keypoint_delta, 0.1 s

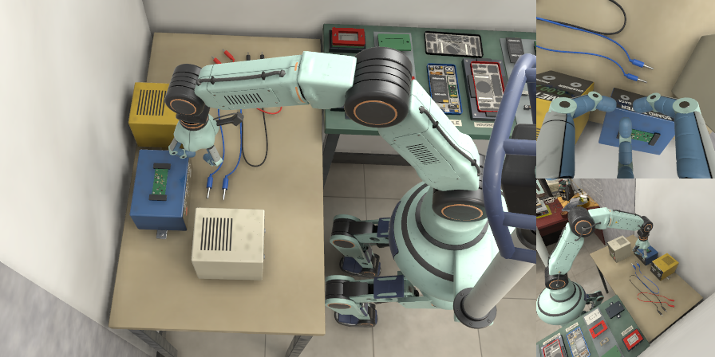R -125 1058 556, 0 100 1, -26 1 -97, 26, tips 0 -23 133, 17 10 133, -17 10 133. Base. Camera 1995, 2 91 42, 100 -3 0

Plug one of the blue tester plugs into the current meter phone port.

R496509513492500496507500503t500503499i500500499m500500499 B500500500
